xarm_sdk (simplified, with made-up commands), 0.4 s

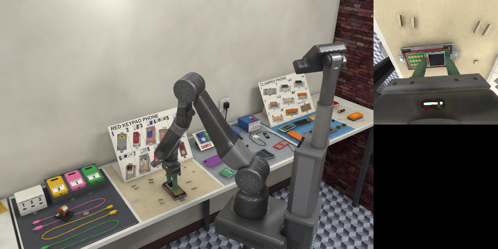R 484 -28 857, 0 0 -100, 89 -46 0, 47. Base. Camera -327 1117 1931, 47 -75 -47, -86 -51 -3
arm.set_servo_cartesian([483.7, -28.2, 857.1, 179.8, -0.2, 62.4])
arm.set_gripper_position(365)
base.move(0.0, 0.0, 0.0)

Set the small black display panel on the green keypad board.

arm.set_servo_cartesian([483.7, -27.8, 856.7, 179.9, -0.2, 62.4])
arm.set_gripper_position(481)
base.move(0.0, 0.2, 0.0)
